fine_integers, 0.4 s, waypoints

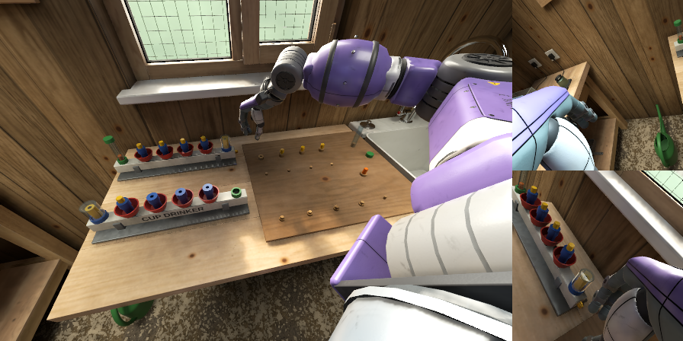R 508 -388 164, 0 0 -100, 100 0 0, 28, tips 15 25 125, 23 68 126, 7 68 126, -10 41 66. L 399 361 341, 0 0 -100, -100 0 0, 96, tips 15 12 123, 21 -106 124, 4 -106 125, -13 -107 122. Base. Head -44 44. Camera 146 -57 476, 52 -50 -70, -69 -72 0
50798,-38785,16439,-22220,-22196,0,2762,1489,2542,12463,2343,6807,12584,659,6801,12579,-976,4053,6600,39939,36067,34097,22202,-22199,25,9600,1507,1200,12308,2108,-10567,12423,399,-10620,12530,-1252,-10689,12154,0,0,0,-7649,7686

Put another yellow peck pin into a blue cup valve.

48834,-49852,11018,-22246,-22192,38,2777,1487,2553,12464,2339,6801,12585,656,6808,12576,-976,4005,6522,39941,36078,34051,22202,-22195,7,9600,1507,1200,12309,2107,-10566,12423,399,-10620,12530,-1252,-10689,12154,1,0,-2,-7639,7685
